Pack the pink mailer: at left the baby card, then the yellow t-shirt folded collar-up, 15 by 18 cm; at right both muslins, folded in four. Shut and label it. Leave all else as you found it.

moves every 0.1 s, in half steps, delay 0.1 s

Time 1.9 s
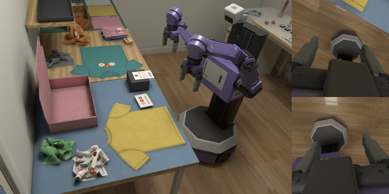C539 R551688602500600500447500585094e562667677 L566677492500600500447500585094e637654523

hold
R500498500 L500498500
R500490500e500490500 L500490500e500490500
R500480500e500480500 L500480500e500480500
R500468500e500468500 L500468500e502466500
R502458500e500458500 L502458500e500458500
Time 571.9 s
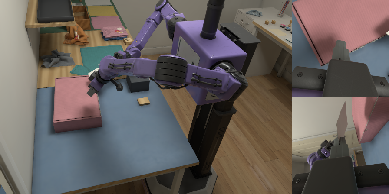C539 R459682523439503421503600501000e534633621 L448685473451585518534500594000e528602409

R444504436503514495500
R447504439503514495500 L498500500
R449504439503516493500 L496500499502500502500
R449506439504516491500 L492500500
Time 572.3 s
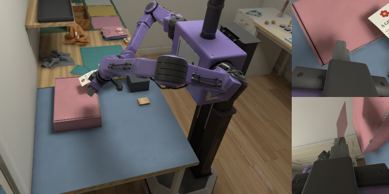C539 R449683511433506426506600503000e518636616 L448685473451585518534499594000e528602409

R449508439504518491500e423514451 L487500498504498501500
R451510441504518489500e428514449 L483500497506496501500
R457512448504516489500e439514451 L481500498508496500500
R465512458504512491500 L479500498508496500500
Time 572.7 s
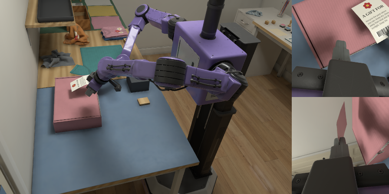C539 R440685501426512434513599504000e505638607 L445685473450584520532496595000e527604408

R471512469505510493500 L480500500506496501500
R477514478503506493500 L476502505507496503500
R482516483 L475504507509496502500
R485520489501502496500 L469506510511496502500
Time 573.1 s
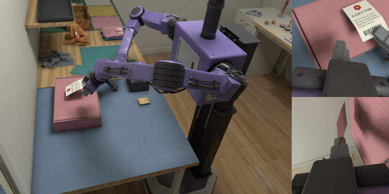C539 R435687496424516437517598505000e499639601 L441685474449583523530492595000e526607408

R488522492 L466510513511496502500
R493520493 L465510517511496502500
R495520497500500498500 L463512520510494500500
R500520498 L462512522512492500500
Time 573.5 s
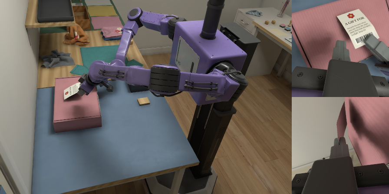C539 R434691495424518437519598505000e497640599 L435687476448581527527486595000e523612411

R504520501 L460514523514492499500
R506520501 L458514525515492501500
R509518502 L458516525512492500500
R506516501 L461516526510492500500
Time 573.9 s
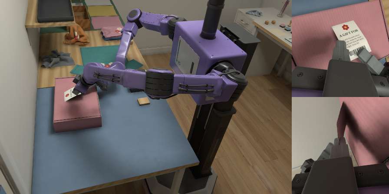C539 R434695495424518437519598505000e497641598 L427690481447579531523478595000e520620416

R507516503 L463518528508494500500
R505518503 L466520525506496501500
R504518501 L468520525506496499500
R504514499 L475518519
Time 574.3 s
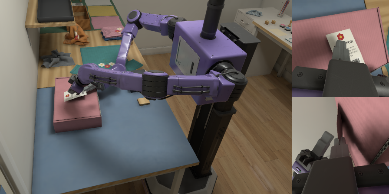C539 R435698495424518437519598505000e497643598 L421693486447578533519474595000e518627423

R504510499 L481514516
hold
L496502503502500502500
L500500498
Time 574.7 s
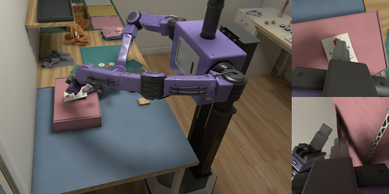C539 R436699495424518437519598505000e496643597 L418695488447578533519473594000e517630427

hold
hold
L495504505
L487508509
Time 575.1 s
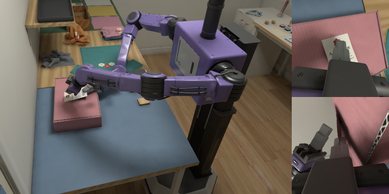C539 R436699495424518437519598505000e496643597 L418695488446577534519472594000e517631427

L480516514
L477520515
L480520514
L486518509
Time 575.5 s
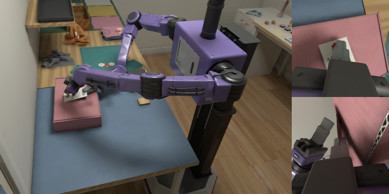C539 R436699495424518437519598505000e496643597 L415698490447578534519472594000e517636435

L493516506
L498514502
L500512500
L500510500
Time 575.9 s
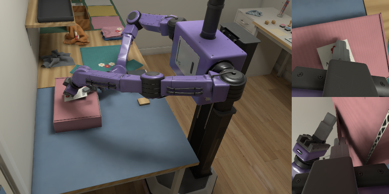C539 R436699495424518437519598505000e496643597 L414701491447577534519472594000e517639439

L500508500
L500508500
hold
hold
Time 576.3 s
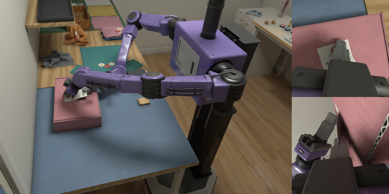C539 R436699495424518438519598505000e496643597 L414702491446577534519472594000e518640439

R500500500500500500510
R500500500500500500507
hold
R500500500500500500506
